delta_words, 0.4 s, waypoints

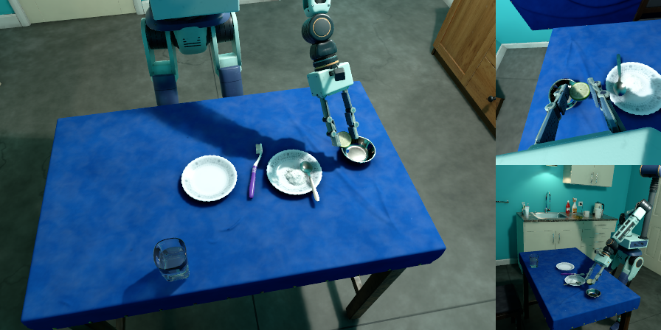R 251 755 647, 30 75 -59, -89 -1 -46, 45. Camera 1609, -1 81 59, 100 1 0

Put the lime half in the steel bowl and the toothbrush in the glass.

R right 49 down 15 away 8 ccw 4 close 1
